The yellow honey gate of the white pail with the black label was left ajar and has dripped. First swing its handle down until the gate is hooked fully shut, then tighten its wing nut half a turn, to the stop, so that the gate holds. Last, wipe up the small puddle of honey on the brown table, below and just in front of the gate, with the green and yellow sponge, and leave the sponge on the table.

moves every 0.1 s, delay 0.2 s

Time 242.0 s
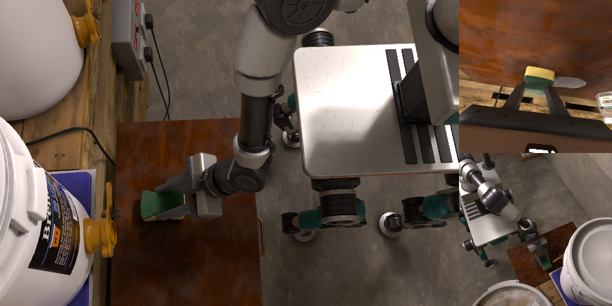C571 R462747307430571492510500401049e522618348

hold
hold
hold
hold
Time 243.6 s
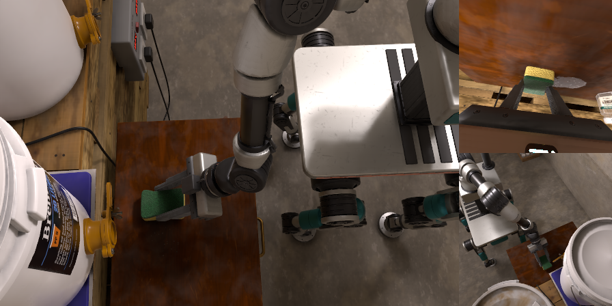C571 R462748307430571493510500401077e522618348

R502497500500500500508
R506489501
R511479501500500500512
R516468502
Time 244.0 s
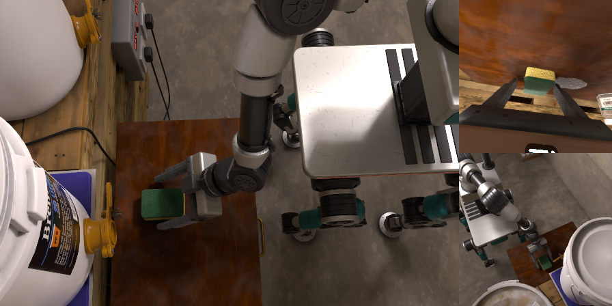C571 R463747307430571493510500401097e522617348

R520460502500500500512e506462506
R522456502e508458507
R522456503500500500507
R520462502
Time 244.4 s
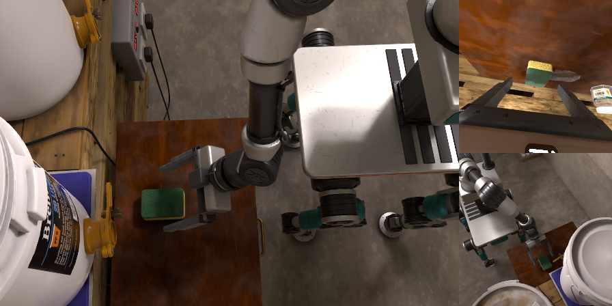C571 R469735308430571493510500401121e524605350

R515471502
R509482501
hold
hold
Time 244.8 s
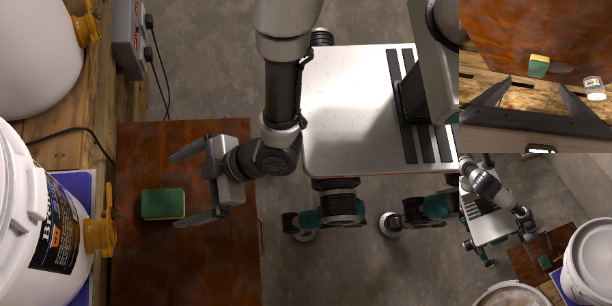C571 R474725308430571493510500401128e527595351

R501500500
hold
hold
hold
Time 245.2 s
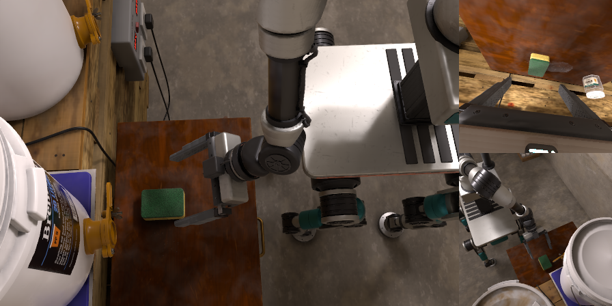C571 R475724308430571493510500401128e527594351

hold
hold
hold
hold
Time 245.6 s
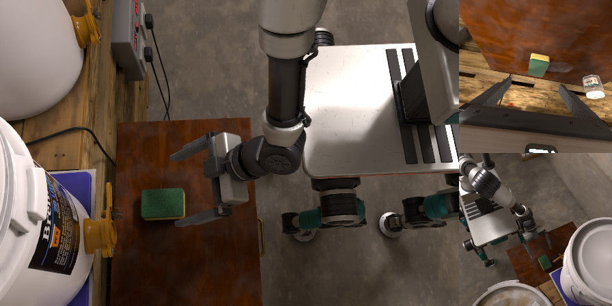C571 R475724308430571493510500401128e527594351

hold
hold
hold
hold
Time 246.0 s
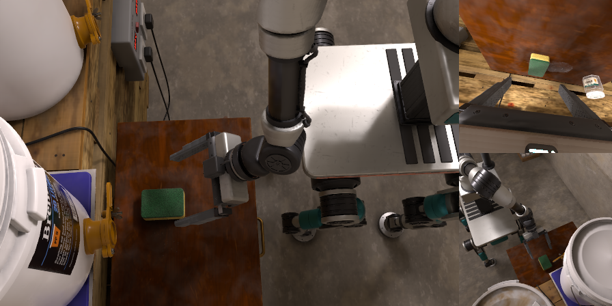C571 R475724308430571493510500401128e527594351

hold
hold
hold
hold
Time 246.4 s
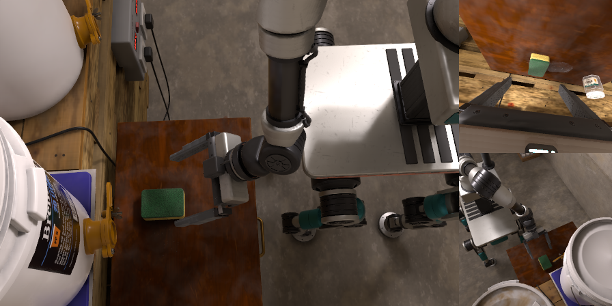C571 R475724308430571493510500401128e527594351

hold
hold
hold
hold
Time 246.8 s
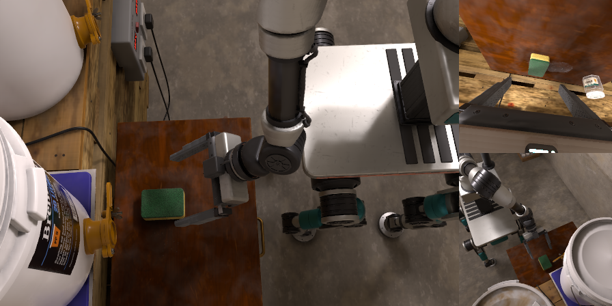C571 R475724308430571493510500401128e527594351

hold
hold
hold
hold
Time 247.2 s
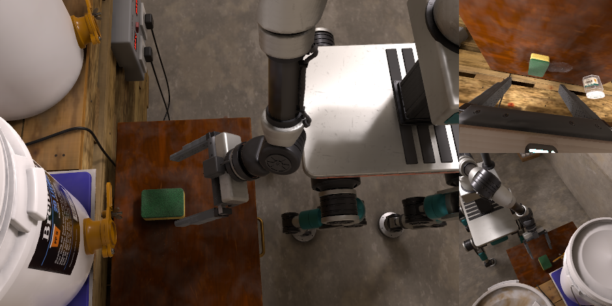C571 R475724308430571493510500401128e527594351

done
